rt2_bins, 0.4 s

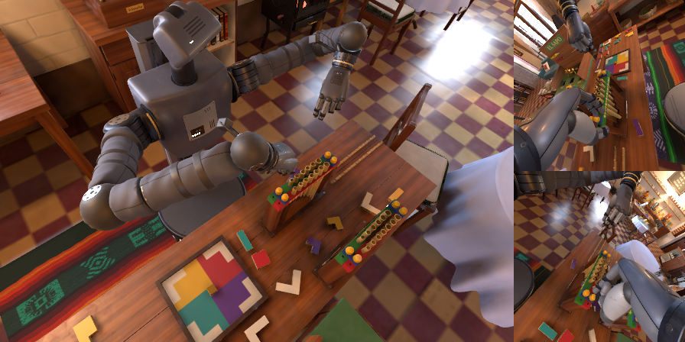R 453 3 1125, 1 0 -100, -2 100 0, 0, tips 21 44 80, 18 48 125, 6 43 74, -10 40 66, -22 38 59. L 380 280 1121, 2 -2 -100, -49 87 -2, 25, tips 15 -27 125, 24 -67 125, 6 -67 126, -10 -40 66, -22 -38 59. Base. Camera 685 -313 1730, -36 40 -84, 65 75 8

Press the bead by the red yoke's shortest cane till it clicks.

0 114 97 140 128 128 128 255 128 128 128 128 128 128 128 128 128 128 128 128 128 128 128 128 128 128 128 128 128 189 128 128 128 128 128 128 128 128 128 128 128 128 128 128 128 128 128 128
